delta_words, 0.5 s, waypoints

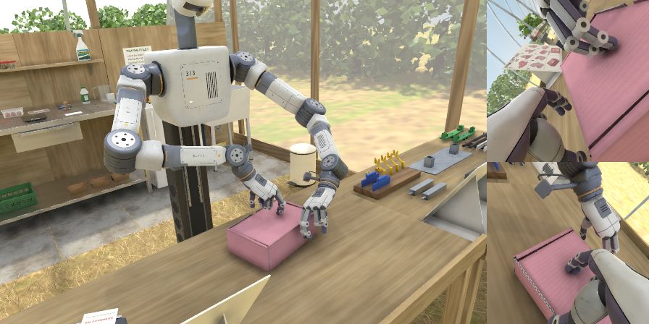R 37 565 1018, -4 98 21, 94 11 -33, 75, tips 15 2 124, 23 92 125, 7 93 124, -9 40 65, -22 39 59. L 186 607 920, 2 92 -38, 74 25 62, 68, tips 15 -5 124, 24 -88 126, 6 -88 125, -10 -40 66, -21 -39 60. Base. Camera 669, -2 36 93, 100 7 0

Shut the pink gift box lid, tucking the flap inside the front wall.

R left 2 up 12 tipaway 0 close 1t500500500i500500500m500497501r500500500l500500500 L open 1t500500500i500500500m500500500r500500500l500500500 B500500500
